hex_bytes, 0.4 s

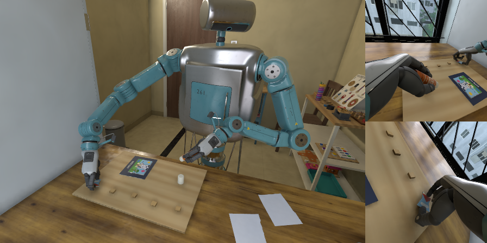R -324 527 581, 1 100 0, 16 0 -99, 19, tips 17 22 107, 17 69 108, 6 43 69. L 35 422 644, -71 67 23, 31 0 95, 16, tips 15 -30 124, 23 -60 125, 7 -61 125. Base. Camera 1299, 1 39 92, 100 -3 0

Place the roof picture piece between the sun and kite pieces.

8647D177980080092ED21800800800800800800800800800800800800800800800FDE800800800800800800800800800800800800
